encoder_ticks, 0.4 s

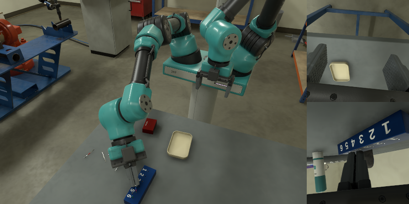R joints -16 75 38 17 34 -50, 910 56 44, 49 57 -67, -76 65 0, 1. L joints -21 25 122 -28 44 43, 511 142 138, 0 0 -100, 0 100 0, 94. Camera 1166 261 574, -69 -38 -62, -48 88 0
1870,2900,2484,2237,2436,1479,1,1810,2338,3430,1735,2547,2534,94

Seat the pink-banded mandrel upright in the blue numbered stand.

1870,2900,2484,2236,2435,1479,24,1810,2338,3430,1735,2547,2534,94
